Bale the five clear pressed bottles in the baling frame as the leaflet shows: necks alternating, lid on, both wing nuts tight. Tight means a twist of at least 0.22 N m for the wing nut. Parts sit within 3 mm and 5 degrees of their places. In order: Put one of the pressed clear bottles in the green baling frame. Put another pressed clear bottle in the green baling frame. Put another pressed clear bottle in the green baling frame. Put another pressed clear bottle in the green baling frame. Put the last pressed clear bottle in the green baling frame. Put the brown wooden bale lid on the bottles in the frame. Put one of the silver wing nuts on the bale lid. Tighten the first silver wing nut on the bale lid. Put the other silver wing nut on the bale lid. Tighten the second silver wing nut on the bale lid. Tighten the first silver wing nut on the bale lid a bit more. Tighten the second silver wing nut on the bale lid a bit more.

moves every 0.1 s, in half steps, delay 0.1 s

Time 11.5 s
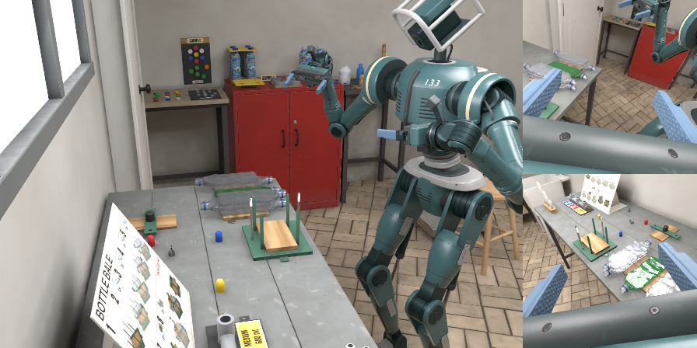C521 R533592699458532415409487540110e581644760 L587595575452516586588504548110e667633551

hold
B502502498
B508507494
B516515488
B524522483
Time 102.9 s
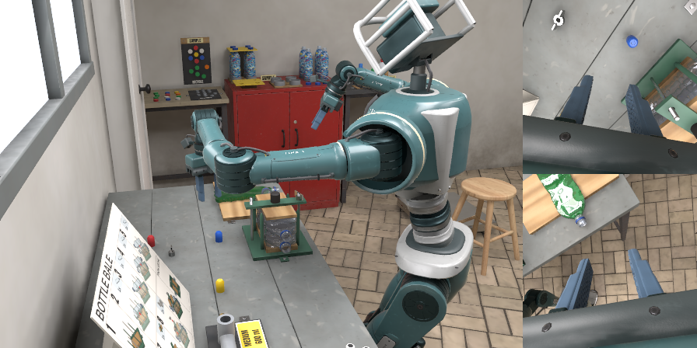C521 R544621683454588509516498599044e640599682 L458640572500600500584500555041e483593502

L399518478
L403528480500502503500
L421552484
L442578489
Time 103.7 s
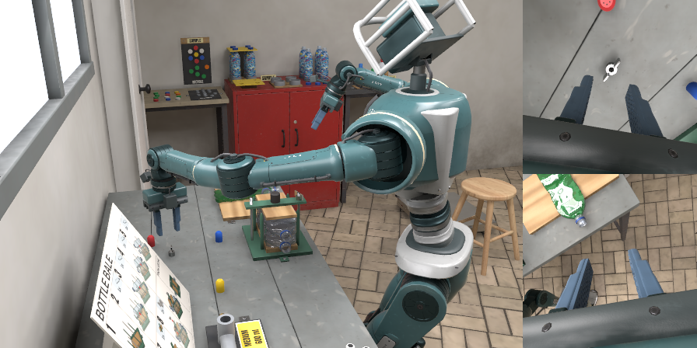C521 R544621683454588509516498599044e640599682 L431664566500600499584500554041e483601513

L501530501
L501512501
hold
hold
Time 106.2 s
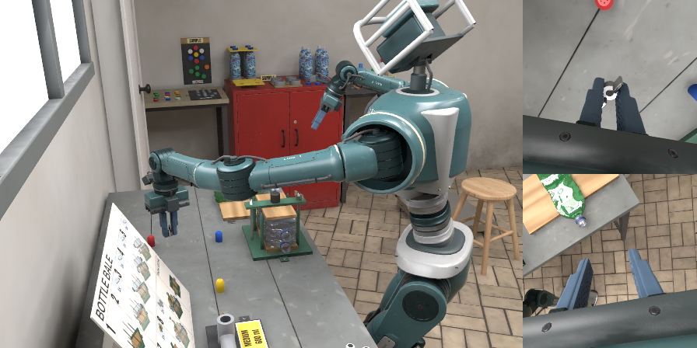C521 R544621683454588509516498599044e640599682 L432661566499600500584501554016e483602512

L534402506
L558416514
L583444517499502499500
L600470520e502488468
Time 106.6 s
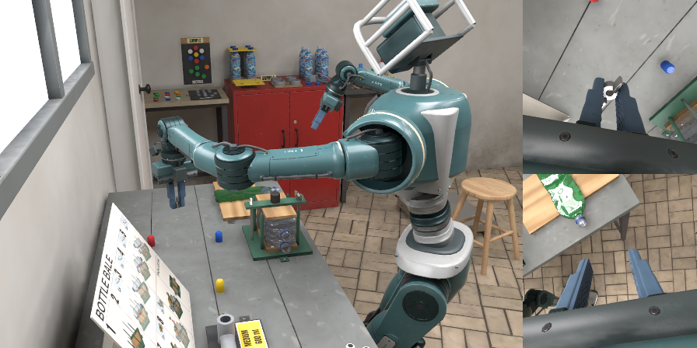C521 R544621683454588509516498599044e640599682 L440641568499600500584501554016e482593507

L607488522500500497500e502494473
L611496524
L611500524
L610500522
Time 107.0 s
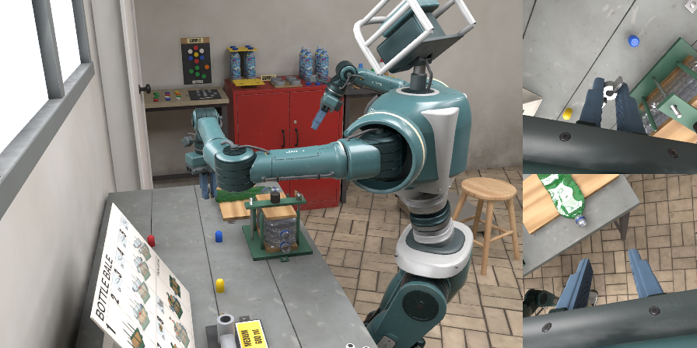C521 R544622683454588509516498599044e640599682 L463638573499600500585501553016e483592501

L610500522
L606502523
L587506519
L565510513
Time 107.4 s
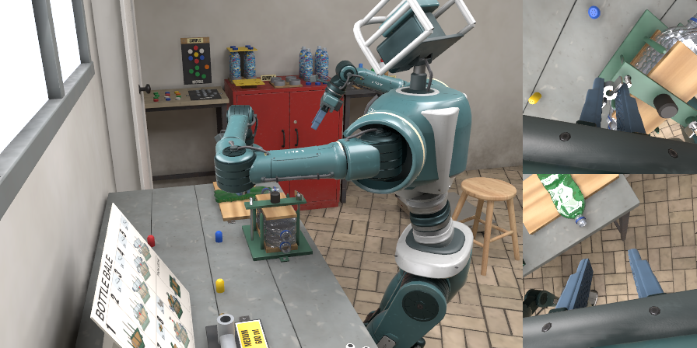C521 R544621683454588509516498599044e640599682 L485638577499600500585501553016e483593502

L534508506
hold
L500500500500502500500
hold
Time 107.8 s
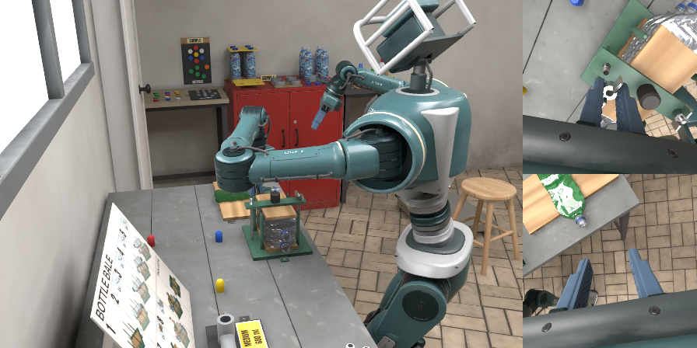C521 R544621683454588509516498599044e640599682 L491639578500600500585501553016e482594505

hold
L491502505
L483506508501500499500
L483510508
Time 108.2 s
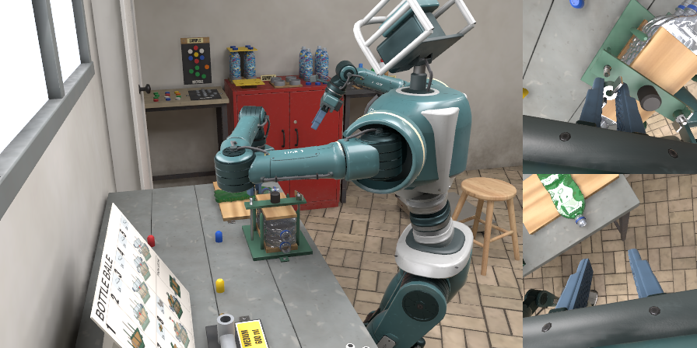C521 R544621683454588509516498599044e640599682 L490640579500600500585501553016e482594505

L487510507
L493506504501502501500
hold
hold
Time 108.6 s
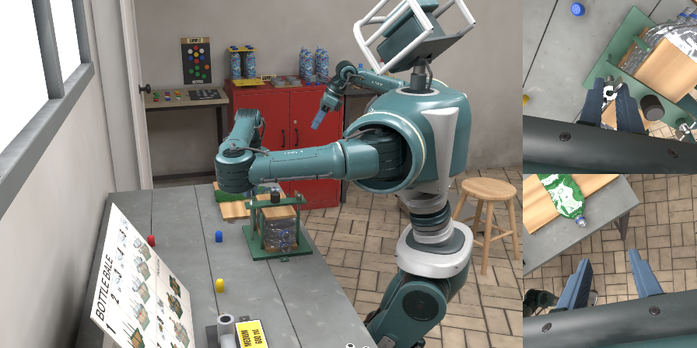C521 R544622683454588509516498599044e640599682 L488641580500600500585500552016e482595506

hold
L500500500
L500502500500498500500
L500506500
L500508500
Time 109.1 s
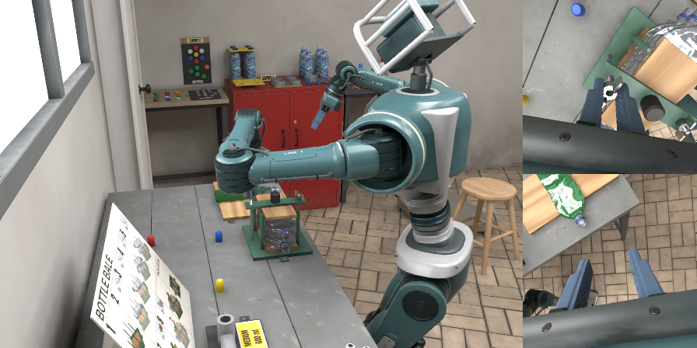C521 R544621683454588509516498599044e640599682 L488642580500600501585500553016e482595505

L500508500
L500506500
L500506500
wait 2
L500500500
L500496500
hold
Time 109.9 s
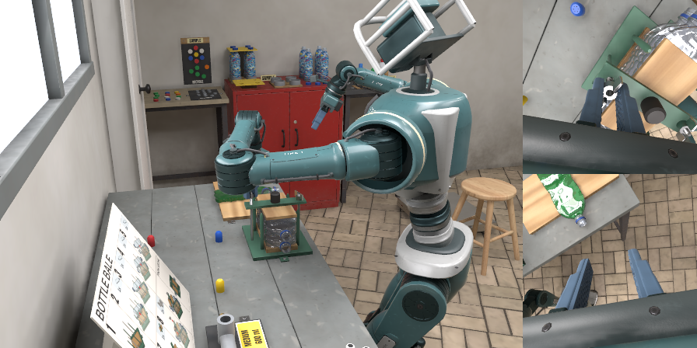C521 R545622683454588509516498599044e640599682 L488643580500600501585500553016e483595505

L501496499
L501502499
L500506500
L500508500
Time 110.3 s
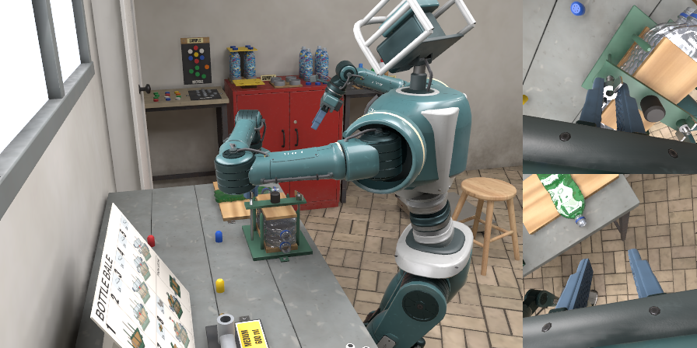C521 R544621683454588509516498599044e640599682 L488642580500600501585500553016e483595505

L500506500
L500504500
hold
hold
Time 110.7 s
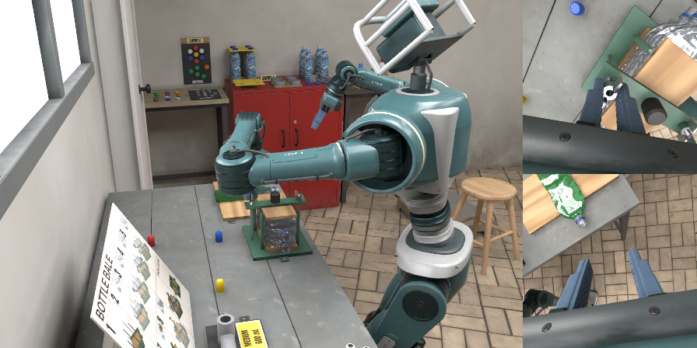C521 R544621683454588509516498599044e640599682 L488643580500600501585500553016e483596505

hold
L500508500
L500516500
L500518500
L500516500
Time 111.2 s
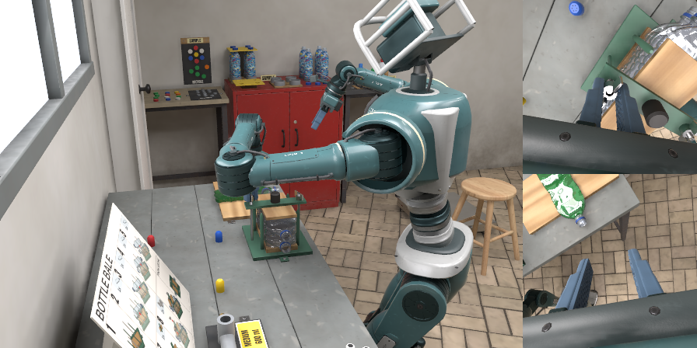C521 R544621683454588509516498599044e640599682 L488645580500600501585500553016e483597505

L500510500
L500506500500508500500
L500506500500546500500
L500506500500586500500
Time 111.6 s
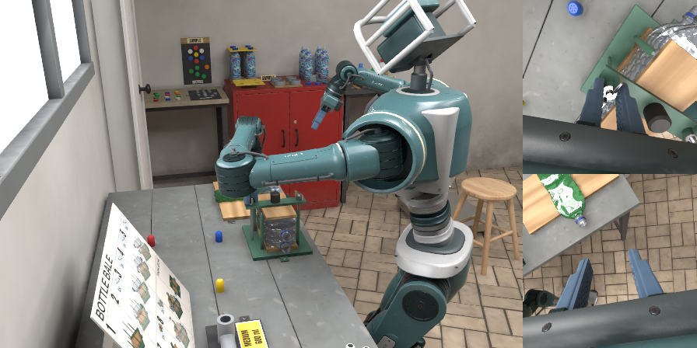C521 R545621683454588509516498599044e640598682 L488647580500600501586500551016e483597505

L500506500500608500500
L499506499500612500500
L499506499500614500500
L499506499500606500522
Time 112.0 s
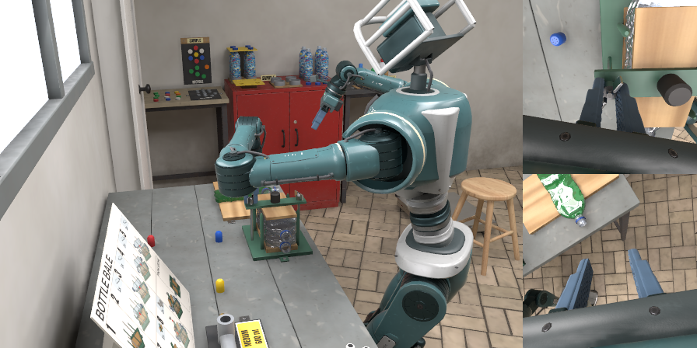C521 R545622683454588509516498599044e640599682 L488647580500600501597500474016e483597505

L499506499500568500500
hold
hold
L500498500
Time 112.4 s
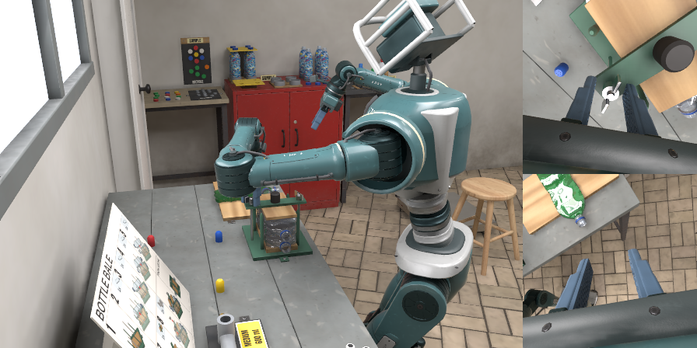C521 R544622683454588509516498599044e640599682 L488647580500600500579500438038e483597505

L494486497
L485476493e499478493
L468482489500496500500e499480487
Re500500500 L454494489500492500500e500494489
